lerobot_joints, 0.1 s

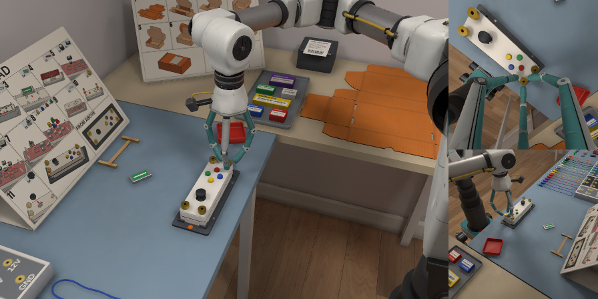R joints 95 44 -86 109 -91 92 -41, 482 -115 855, 0 0 -100, 26 -96 0, 24, tips 0 -18 200, 16 9 199, -16 9 199. Torso joints 255. Base. Camera 197 564 1470, 31 -72 -62, -92 -40 1
{"j1.pos": 95.0, "j2.pos": 44.2, "j3.pos": -86.5, "j4.pos": 108.6, "j5.pos": -90.8, "j6.pos": 92.4, "j7.pos": -41.0, "grip.pos": 14, "thumb_x.pos": 0.0, "thumb_y.pos": -18.3, "thumb_z.pos": 199.5, "index_x.pos": 16.1, "index_y.pos": 9.5, "index_z.pos": 199.2, "middle_x.pos": -15.8, "middle_y.pos": 9.3, "middle_z.pos": 199.1, "t1.pos": 255.4, "forward.pos": 0.0, "left.pos": 0.0, "turn_left.pos": 0.0}

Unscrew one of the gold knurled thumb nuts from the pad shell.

{"j1.pos": 95.1, "j2.pos": 44.4, "j3.pos": -86.3, "j4.pos": 108.7, "j5.pos": -90.9, "j6.pos": 92.4, "j7.pos": 1.8, "grip.pos": 14, "thumb_x.pos": 0.0, "thumb_y.pos": -18.1, "thumb_z.pos": 199.3, "index_x.pos": 15.4, "index_y.pos": 9.4, "index_z.pos": 199.1, "middle_x.pos": -15.2, "middle_y.pos": 8.8, "middle_z.pos": 199.0, "t1.pos": 255.2, "forward.pos": -0.1, "left.pos": 0.1, "turn_left.pos": 0.0}
